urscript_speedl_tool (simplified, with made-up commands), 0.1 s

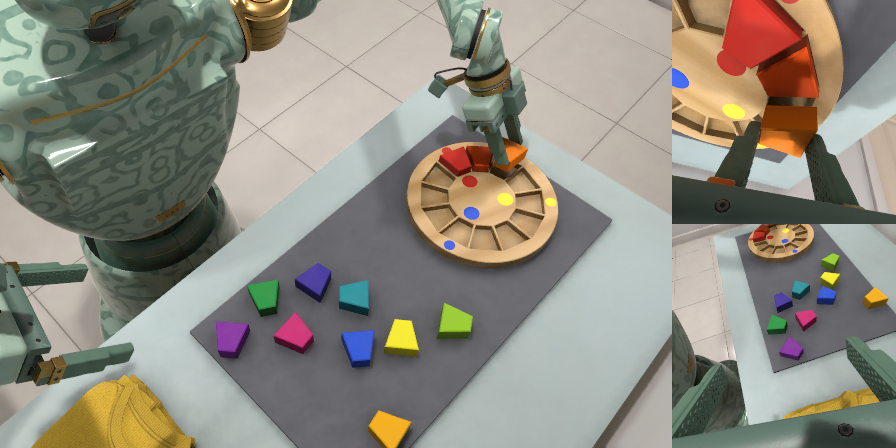R -256 588 282, 64 63 43, 59 -5 -80, 110. L 284 758 662, 39 88 -27, 57 0 82, 43. Base. Camera 1600, 0 83 56, 100 0 0

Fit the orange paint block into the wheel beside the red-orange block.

right: speedl(in_tool([0.000, 0.000, 0.000, 0.00, 0.00, 0.00]), a=5)
right: rq_move(0)
left: speedl(in_tool([0.031, -0.001, 0.051, 0.00, 0.00, 0.00]), a=5)
left: rq_move(174)
set_base([0.000, 0.000, 0.00])
